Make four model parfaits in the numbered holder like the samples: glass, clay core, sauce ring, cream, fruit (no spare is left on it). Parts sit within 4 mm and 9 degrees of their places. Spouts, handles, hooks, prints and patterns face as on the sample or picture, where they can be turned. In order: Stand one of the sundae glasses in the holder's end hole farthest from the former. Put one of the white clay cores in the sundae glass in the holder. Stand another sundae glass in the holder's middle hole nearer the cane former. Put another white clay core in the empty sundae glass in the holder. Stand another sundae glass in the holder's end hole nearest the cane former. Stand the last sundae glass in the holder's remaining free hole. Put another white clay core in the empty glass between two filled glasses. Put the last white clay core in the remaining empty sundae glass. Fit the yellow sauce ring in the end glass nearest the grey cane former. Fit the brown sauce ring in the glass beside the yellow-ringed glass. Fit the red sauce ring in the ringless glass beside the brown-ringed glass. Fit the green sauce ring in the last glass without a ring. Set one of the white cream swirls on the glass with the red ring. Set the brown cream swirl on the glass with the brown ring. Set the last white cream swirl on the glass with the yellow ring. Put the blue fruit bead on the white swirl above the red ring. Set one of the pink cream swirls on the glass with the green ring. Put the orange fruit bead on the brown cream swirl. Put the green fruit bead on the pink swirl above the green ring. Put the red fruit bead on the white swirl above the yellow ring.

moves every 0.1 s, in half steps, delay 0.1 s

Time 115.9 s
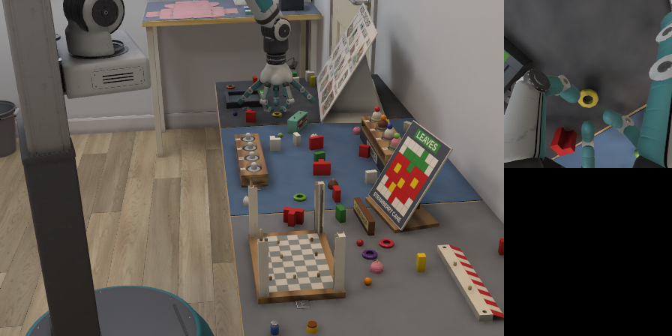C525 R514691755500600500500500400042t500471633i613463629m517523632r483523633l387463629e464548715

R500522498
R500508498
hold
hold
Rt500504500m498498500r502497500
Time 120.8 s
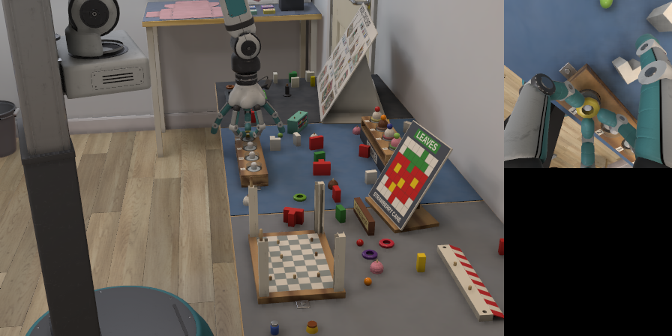C525 R493683689500600500500500400026t500479632i593470643m512517632r488517632l406469642e460524681

R500500498
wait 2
Rt500502499
R498496498t500501500m500499500r500499500
Rt500499500m500501500r500501500
Rm501501500r499501500
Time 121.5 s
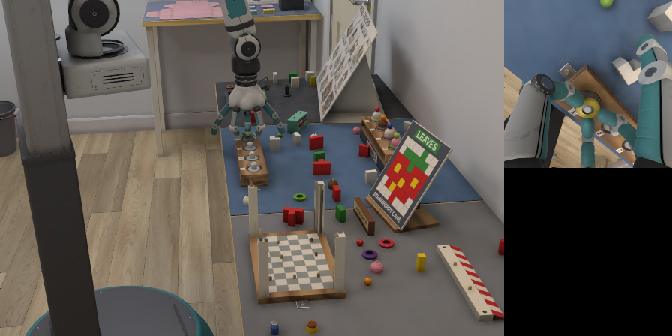C525 R493683689500600500500500400026t500479632i593470643m512517632r488517632l406469642e460524681

R500498498t500498500
Rt500496500i508497495m503504500r497504500l492498495
Rt500494500i513496492m504506500r496506500l488496492
Ri514495490l485495490
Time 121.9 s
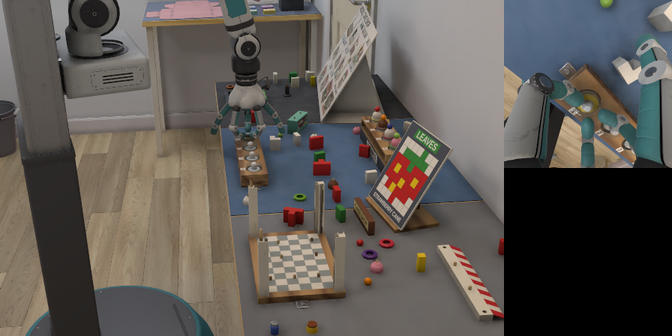C525 R493683689500600500500500400034t500475632i599468640m515520632r485520632l400468639e460524681

Rt500496501i512496491r498504501l489496491
R498494498i508497493m501501501l493498494
R498472500l497499497
R497454513l496499496
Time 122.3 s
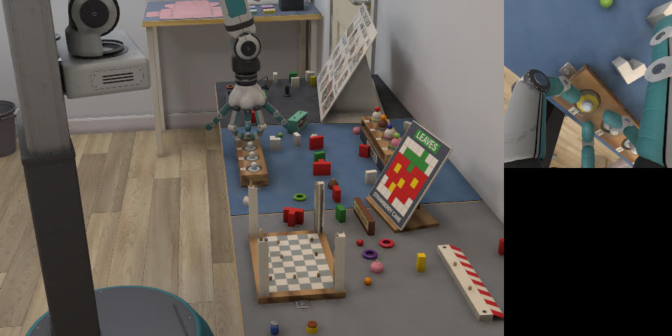C525 R493680689500600500500500400042t500471633i611464631m517523633r483523633l392465633e458522681

R492456549500498500500i503499497l496499496
R487470585500496500500
R488490605500494500500
R487504609500494500500
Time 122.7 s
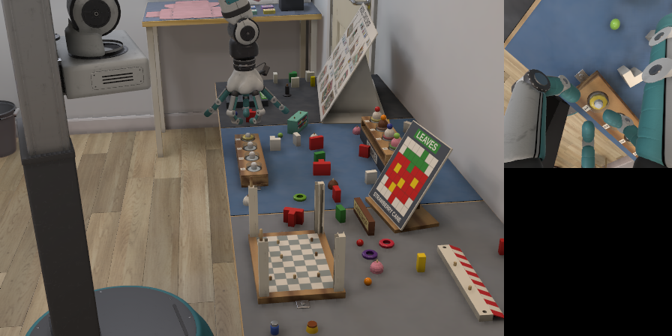C525 R491674702500600500501500400042t500471633i611464630m517523633r483523633l391465633e452519688

R485510610500492500500i502500498
R484510608500492502500
R484508608502492502500
R487506609502490500500
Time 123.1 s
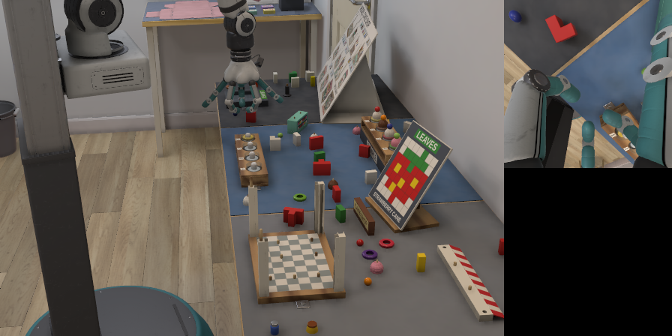C525 R488676726500600499507499400042t500471633i611464631m517523633r483523633l392465633e450523702

R487502609502490500500
R485500610502490500500i503499497
R484498608502490500500
R486496607502490500500
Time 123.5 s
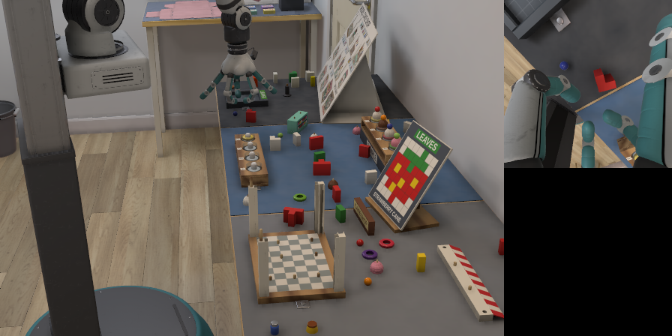C525 R485677750500600499515499401042t500471633i611464631m517523633r483523633l392465633e447528714

R487494609502490502500
R485496610502490502500i502499498
R484498608502490500500
R484498608502490500500
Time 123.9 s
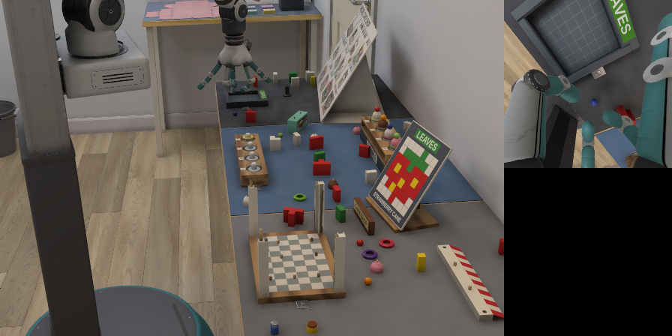C525 R482677774500600499522499402042t500471633i612464630m517523633r483523633l392465633e444536724

R485500610502490500500i500500499
R487502609500492500500
R487506609500492500500
R486508607502492500500i503499497
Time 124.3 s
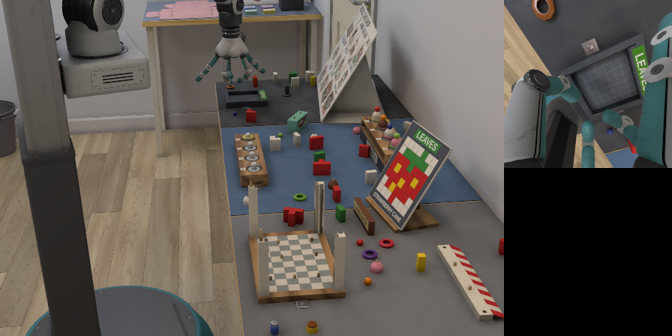C525 R479677799500600499528499404042t500471633i610464632m517523633r483523633l392465633e441548735

R486510605502492500500i504499496
R486510599502494500500i504499496
R489508580502496500500
R493504555i504499496
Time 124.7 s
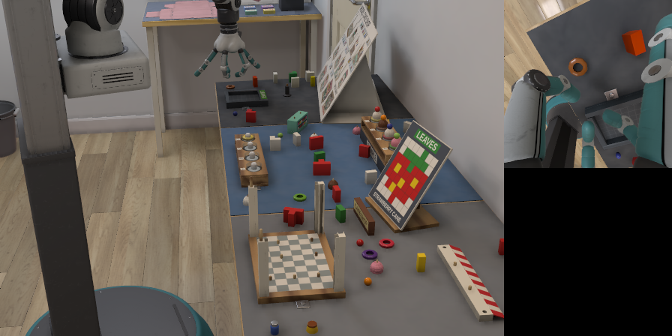C525 R477680821500600499533499406042t500471633i610464632m517523633r483523633l392465633e439565744

R496500528i504499496
hold
hold
R499500496
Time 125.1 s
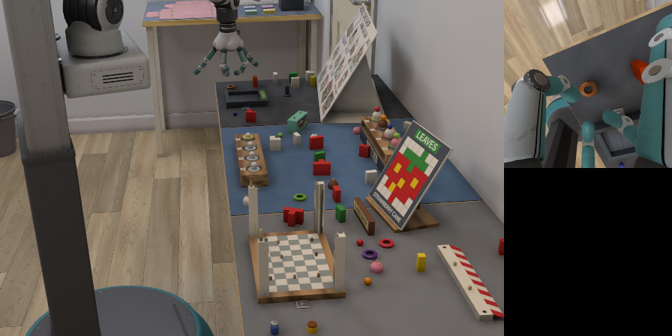C525 R476681827500600499534499406042t500471633i611464631m517523633r483523633l392465633e438568745

R499520496
R497540497
R498552498
R500552498502500500500
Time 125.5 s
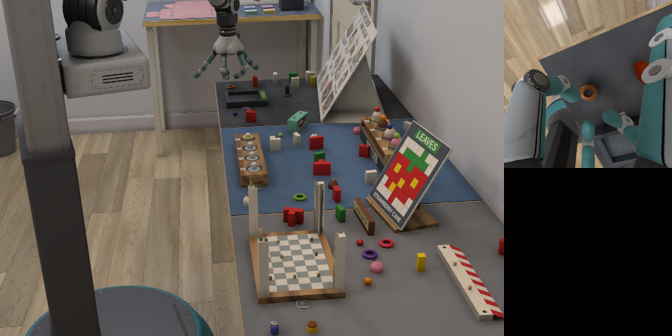C525 R476687826500600499534499406042t500471633i611464631m517523633r483523633l392465633e439574746

R499540496
R500522498
hold
R497502497
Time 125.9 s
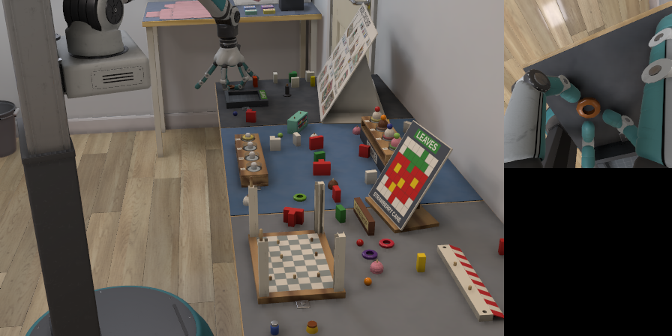C525 R476694827500600500534500406042t500471633i611464631m517523633r483523633l392465633e439578747

hold
hold
Rt500504500i502499498m498497500r502497500
Rt500505500m497496500r502496500
Rt500505500
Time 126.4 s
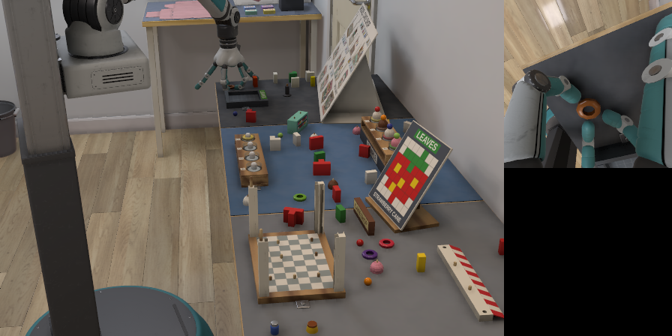C525 R476694827500600500534500406037t500474632i611464631m515521632r485522632l392465633e439578747

R499500496t500504500m497496500r502496500
Rt500504500m497496500r503496500
hold
Rt500498500m500501500r503497500
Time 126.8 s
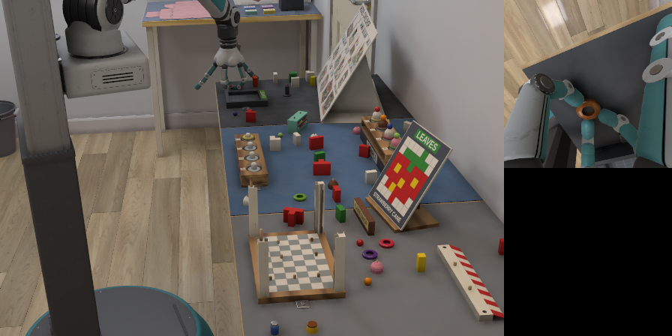C525 R476694827500600500534500406028t500478632i611464631m513518633r487517632l392465633e439578747

Rt500499500m500499500r500501500
Rt500502499i500500499m499498499r501499499l497499497
Rt500504499i497501503m498497499l501500500
Rt500504498i495501504r501498499l503501502
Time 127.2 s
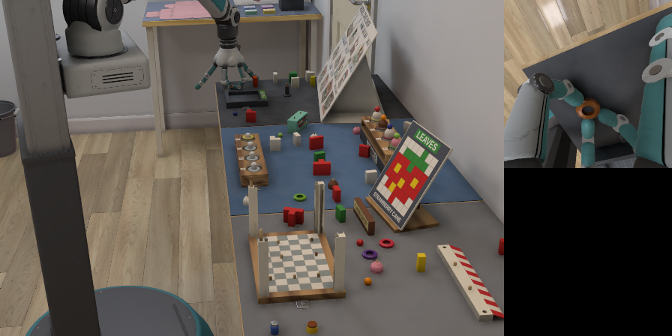C525 R476694827500600500534500406027t500478632i609465633m513518632r488517632l393465634e439578747

Ri495501504l503501503
Ri495502504l502500501
Ri494502505
hold
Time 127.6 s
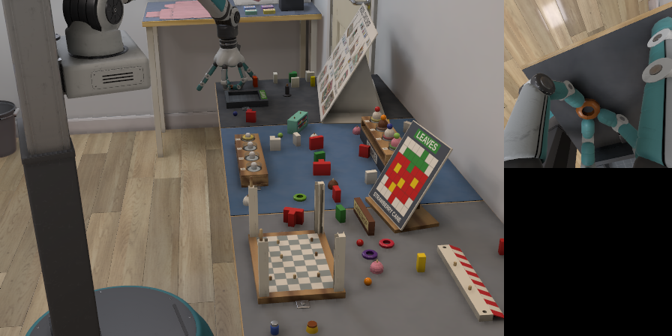C525 R476694827501600500534500406027t500479632i607465635m512518632r488517632l398466638e439578747

R497488497m499497498l504502503
R497466497t500502499l506502504
R499444484498498502500r501498499
R503426465500496502500l503501502
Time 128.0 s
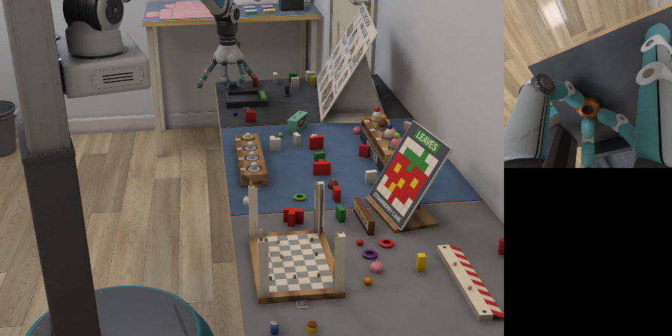C525 R476688826500600500534500406026t500479632i602467638m512517632r488517632l402468641e439572746

R505430438500494500500l502501501
R506448415500490500500
R507470400500488500500
R510480394498486500500m498498499l502501501
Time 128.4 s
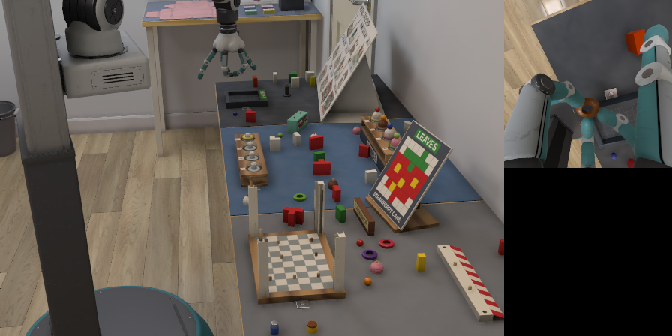C525 R478677807500600501542501409026t500479632i602467639m512517632r488517632l404469642e440551738

R508484394498486500500
R508484394500486500500
R506484394500486500500
R506486394498486500500
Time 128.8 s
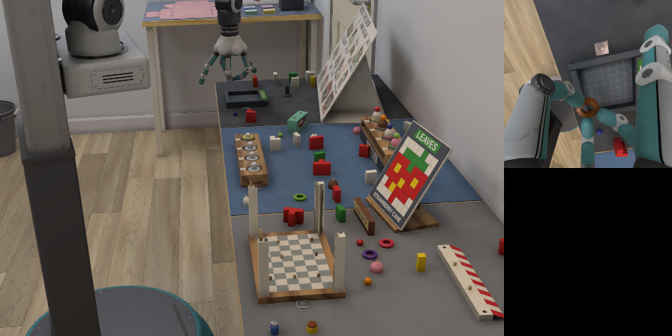C525 R479674787500600501550501413026t500479632i602467639m512517632r487516632l406470643e441537727

R506486394498484500500
R508486392498484500500
R508486392498484500500
R506488394500484500500
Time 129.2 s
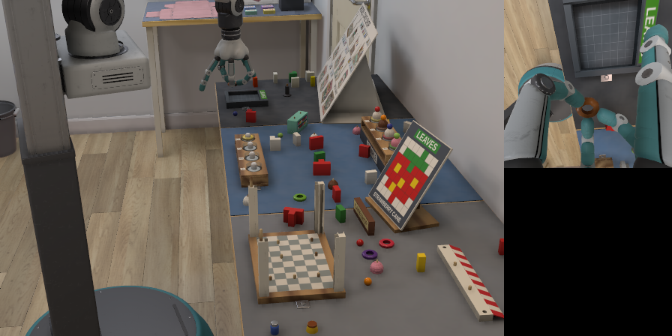C525 R481672764500600500560500420026t500479632i602467639m512517632r487516632l406470643e443527716

R506488394500486500500
R506490392498486500500
R506492392498486500500
R506496394500486500500
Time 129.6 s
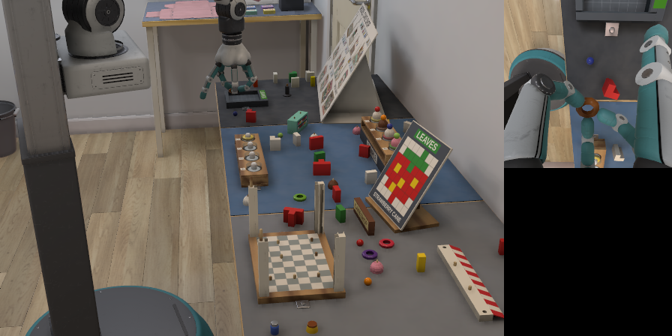C525 R483670739500600501569501428026t500479632i602467639m512517632r487516632l406470643e443520705

R504498395500486498500
R504502393498486498500
R504504395498488500500
R504506397498488500500
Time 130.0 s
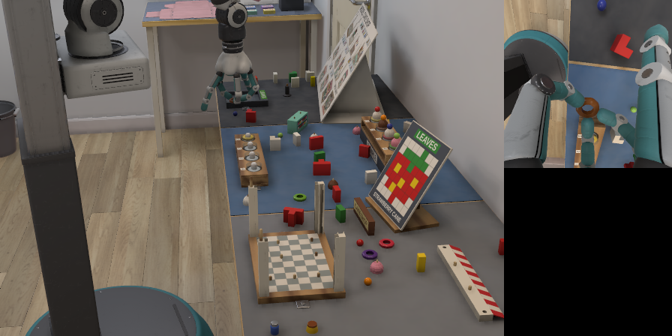C525 R484671719500600500576500434026t500479632i602467639m512517632r487516632l406470643e445517694

R503506411500490500500
R501506430
R499502455
R498500480
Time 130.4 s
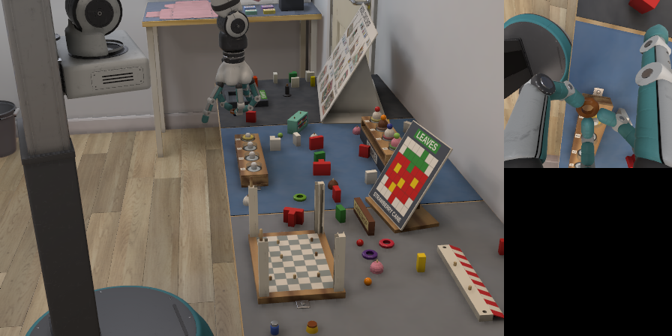C525 R484672704500600501578501438026t500479632i602467639m512517632r487516632l406470643e448516687

hold
hold
hold
R500498498 B500496500
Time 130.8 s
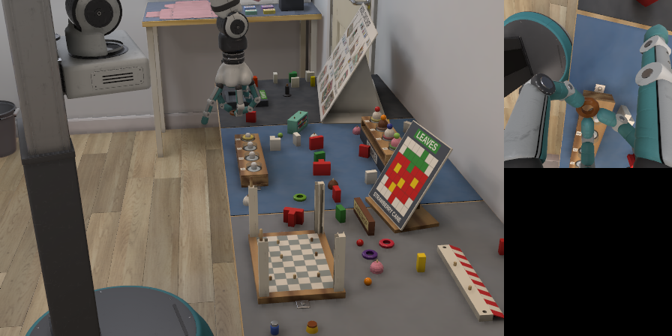C525 R484672704500600500578500438026t500479632i602467639m512517632r487516632l406470643e448516687

B500484500
B499468500
R500498492500500500500 B498454500
R500498492 B498447500
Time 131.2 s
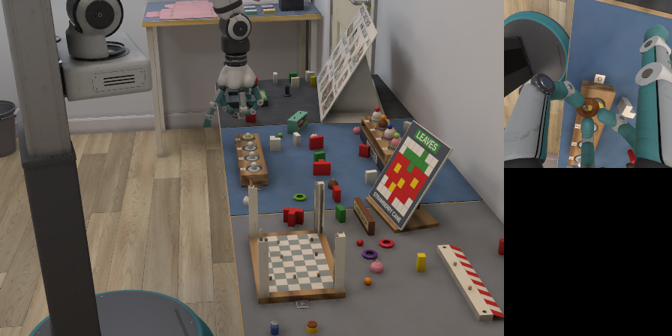C525 R488672692500600500578500438026t500479632i602467639m512517632r487516632l406470643e451516675

B499447500
B499455500
B499468500
B499484500
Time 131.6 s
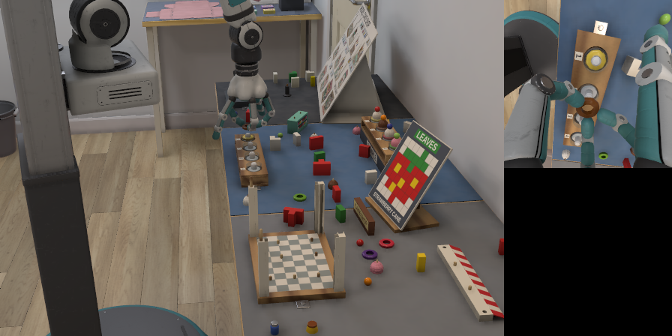C525 R495672673500600500578500438026t500479632i602467639m512517632r487516632l406470643e457516657

hold
hold
hold
hold
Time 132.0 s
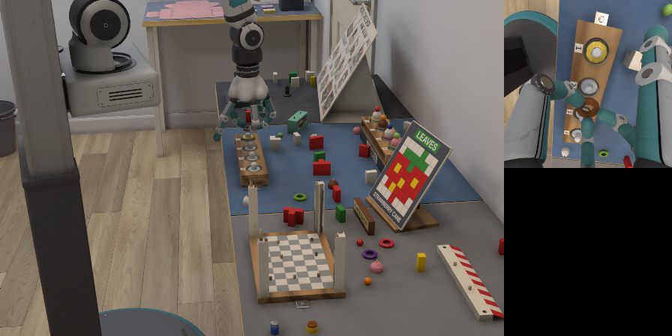C525 R494672673500600500578500438026t500479632i602467639m512517632r487516632l406470643e457516656

hold
R501516496 B500500500
R502532498
R500538500
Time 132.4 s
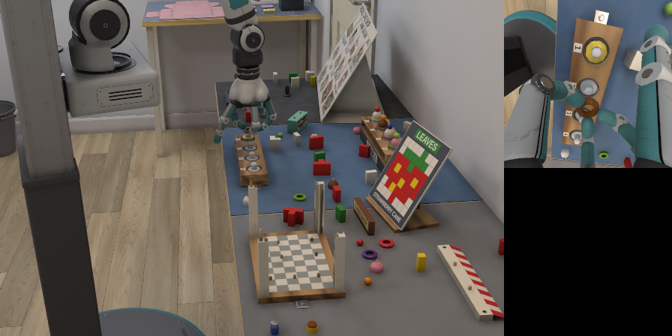C525 R495676673500600500578500438026t500479632i602467639m512517632r487516632l406470643e460518658

R500536500
R500526498
R499514496
R500508498r502498498l501500500
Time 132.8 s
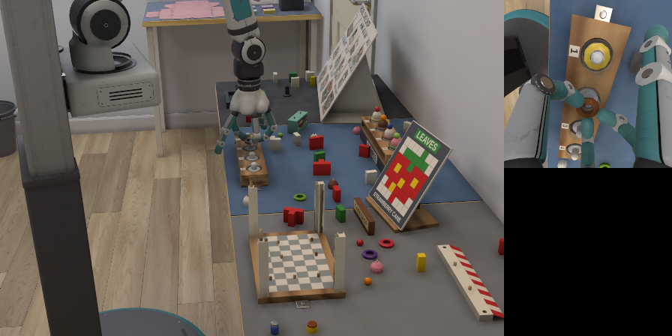C525 R495682673500600500578500438026t500479632i602467639m512517632r487516632l406470643e465522660

R498508498
hold
hold
R500498498
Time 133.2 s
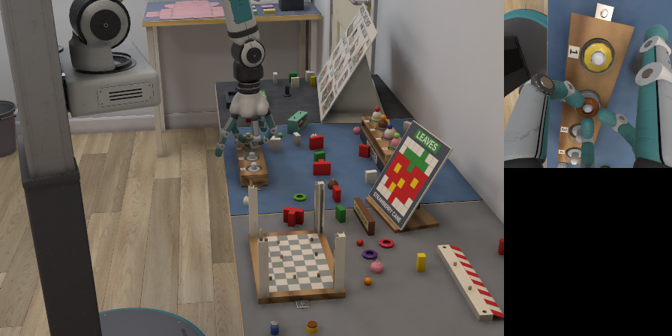C525 R495683673500600500578500438026t500479632i602467639m512516632r488516632l407470643e466523660

hold
Rt500502500m498499499r502498499
Rt500501500m499500500r501499500
Rt500499500m501500500r500501500
R500496498m501501500r499501500
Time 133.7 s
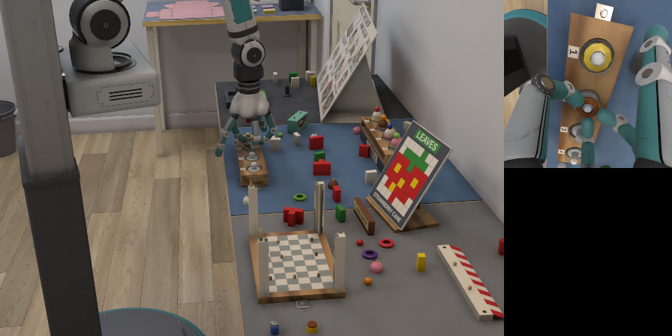C525 R495683673500600500578500438026t500478632i602467639m512517632r488516632l407470643e466523660

hold
Rt500496500i504499497m503504500r497503500l493498496
Rt500493500i506498496m504506500r496506500l487496492
Rt500494500i508497493l485495490
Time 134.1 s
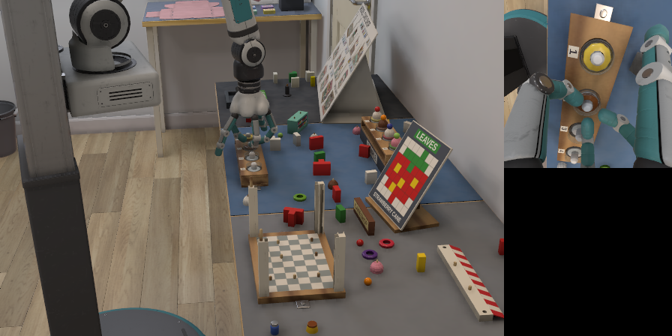C525 R495682673500600500578500438036t500473632i605466636m515521632r485520632l399467638e466523660

Ri507497493l488496491
R497496497i506498494r499502501l492497493
R499476496i507498494l495498496
R500454490502498500500i505499495l497499497
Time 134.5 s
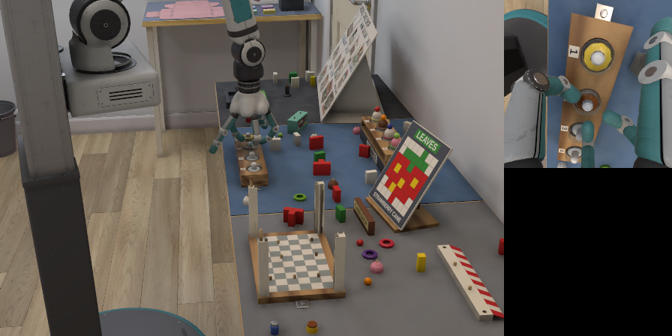C525 R495681673500600500578500438041t500471632i608465634m517523632r483523632l389464631e464522659

R507446466502488500500
R514454440500478500500i504499496
R521468428500470500500i504499496
R521480426500466500500i504499496l498499498
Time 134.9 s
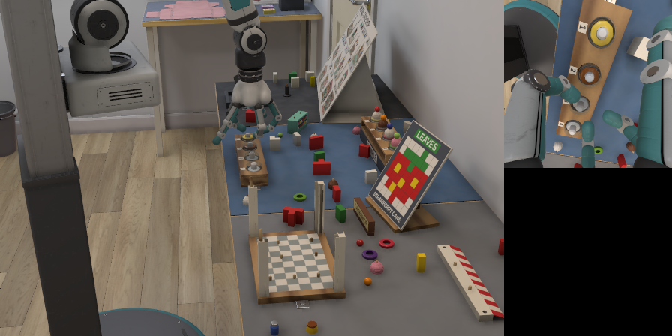C525 R498671663500600501587500450042t500471632i610465632m517523632r483523633l391465633e459515650

R519488428498464500500i504499496l498499498
R518492431498464500500
R518494433500464500500
R519492435500464498500l496499496
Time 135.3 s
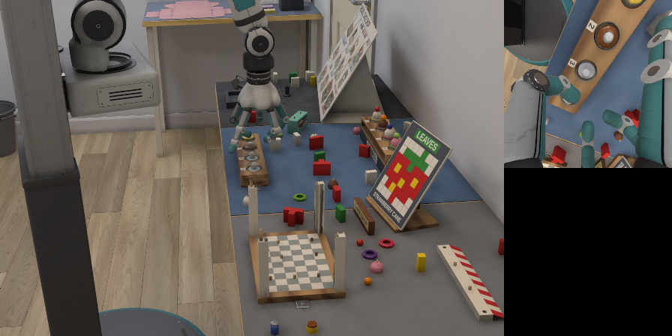C525 R502669648500600501597501475042t500471632i610465632m517523632r483523633l392465633e459514642

R519492437498464498500i504498496
R520492439498464500500l497499498
R518490441500464500500
R518490443500464500500i502499498l496499496
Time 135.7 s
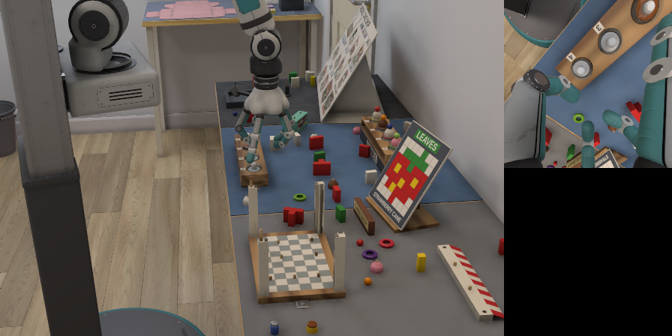C525 R506668635500600501600500501042t500471632i612464630m517523632r483523633l390464632e460515635

R520488442500464498500
R521488444498464500500
R521488446498464500500
R521488446500464500500
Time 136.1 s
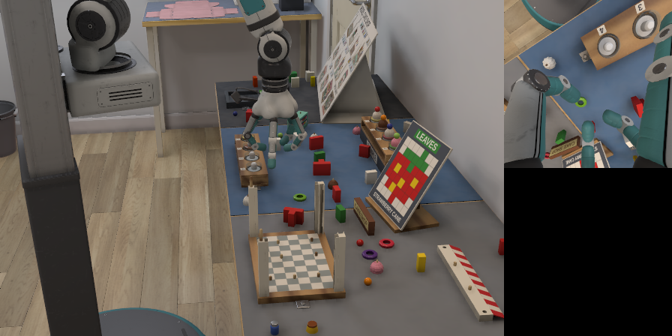C525 R512665621500600500595500532042t500471632i613463629m517523632r483523633l388464629e460515630

R521486446500464498500
R524484448500464498500
R522484450498464500500
R524484450498464500500
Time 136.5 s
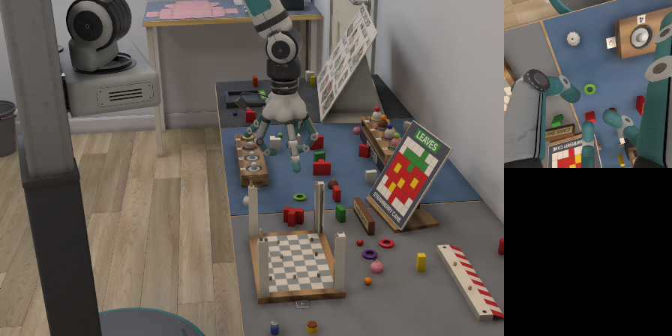C525 R517662610500600500583500556042t500471632i613463629m517523632r483523633l388464629e460516625

R524484450500464500500
R524486450500464500500
R526488451500464498500
R528488451500464498500
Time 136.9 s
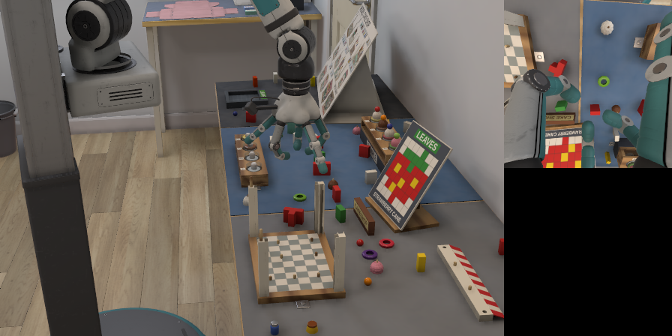C525 R522660601500600501567500574042t500471632i613463629m517523632r483523633l388464629e462518620

R530492451500464500500
R531496452500464500500
R533498454500464500500
R533500454498464498500
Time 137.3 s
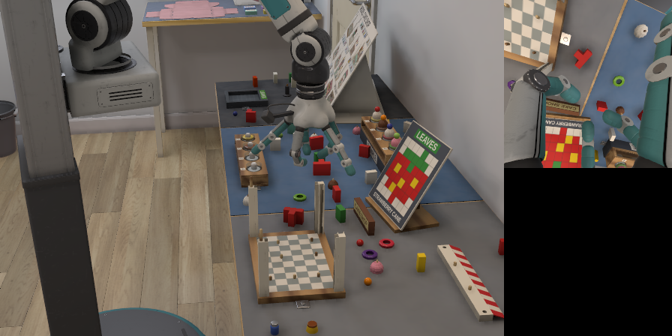C525 R530659590500600501545499589042t500471632i613463629m517523632r483523633l388464629e465522615

R535506456498464498500
R538510457500464498500
R540514457500464500500
R540518459500464500500
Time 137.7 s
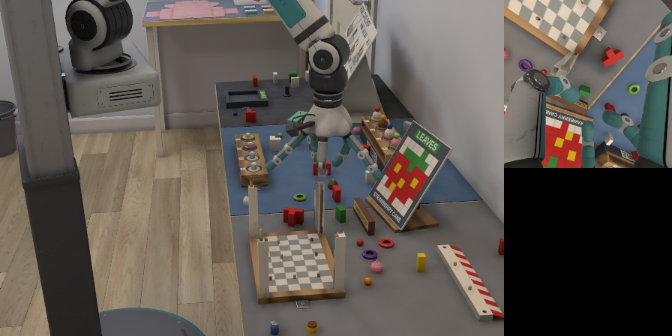C525 R538661581500600500519500598042t500471632i613463629m517523632r483523633l388464629e471528610

R541522463500464498500
R541524465500464498500
R543528464500464498500
R546532466500464498500
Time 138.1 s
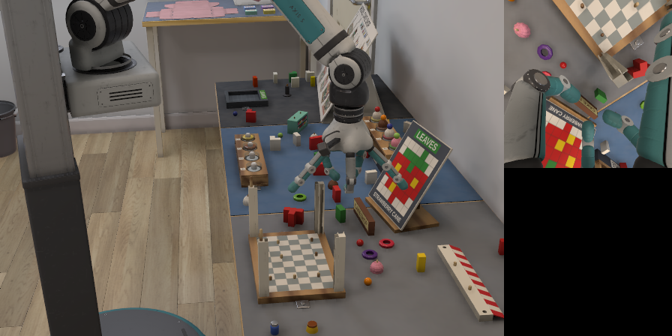C525 R548667573500600501491499600042t500471632i613463629m517523632r483523633l388464629e478538605

R546534466500464498500
R548534465498466500500
R550534465498466498500
R548534465500468498500
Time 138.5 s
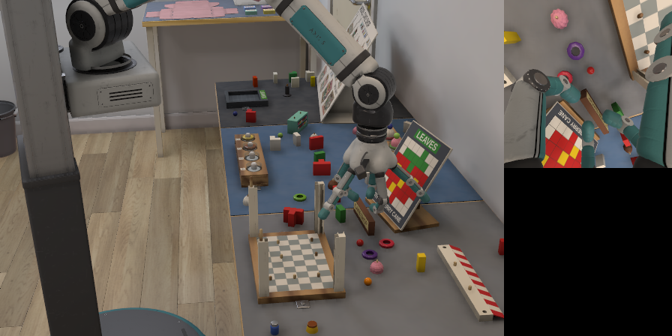C525 R560676564499600500462500593042t500471632i613463629m517523632r483523633l388464629e485552601

R540530469500476498500
R532522477500484498500
R516510488
R503502497
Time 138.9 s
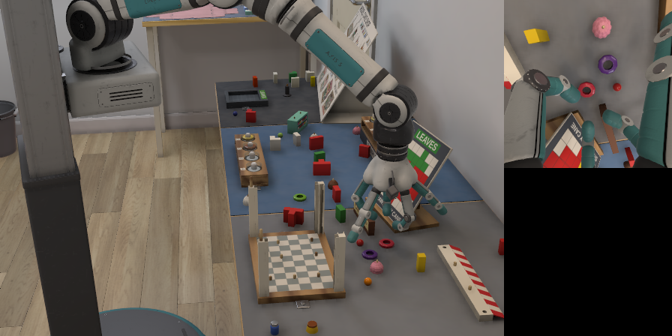C525 R566681560500600501453499588042t500471632i613463629m517523632r483523633l388464629e488564598

hold
hold
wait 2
R497496503
hold
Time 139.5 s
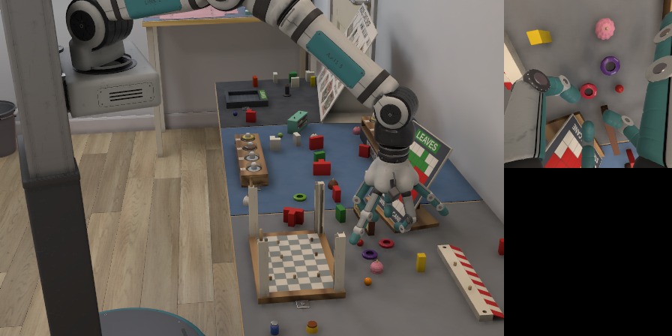C525 R566681560500600500454500589042t500471632i613463629m517523632r483523633l388464629e488564598

hold
hold
R498520502
R501542504
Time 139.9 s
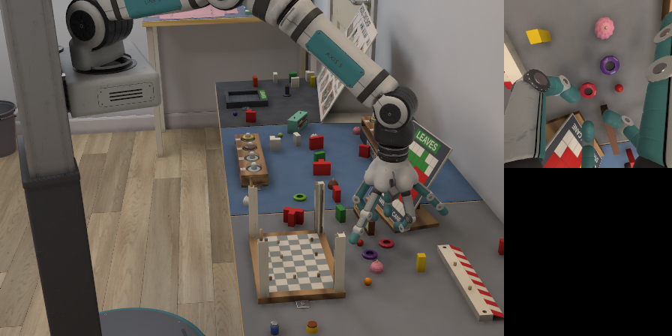C525 R566684560500600500454500589042t500471632i613463629m517523632r483523633l388463629e488565598

R499556504
R498552502
R498538500
R498522500
